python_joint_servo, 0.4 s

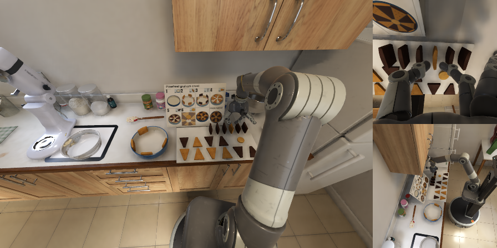R joints 7 28 7 92 -26 71 59, 638 -27 100, 1 -4 -100, 23 -97 4, 20, tips 0 -23 176, 30 123 158, 0 21 178, -30 125 157. Torso joints 740. Base. Head 11 47. Camera 18 171 695, 67 13 -73, 18 -98 0
arm.servo_j([0.116, 0.486, 0.119, 1.601, -0.455, 1.238, 1.037])
arm.gripper.move(0.020)
arm.move_thumb(0.000, -0.023, 0.176)
arm.move_index(0.030, 0.123, 0.158)
arm.move_middle(0.000, 0.021, 0.178)
arm.move_ring(-0.030, 0.125, 0.157)
torso.move(0.740)
base.move(0.000, 0.000, 0.000)
head.move(0.186, 0.822)

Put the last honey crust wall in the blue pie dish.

arm.servo_j([0.117, 0.494, 0.118, 1.614, -0.449, 1.211, 1.044])
arm.move_index(0.030, 0.125, 0.157)
arm.move_middle(0.000, 0.020, 0.178)
arm.move_ring(-0.030, 0.124, 0.157)
head.move(0.184, 0.821)
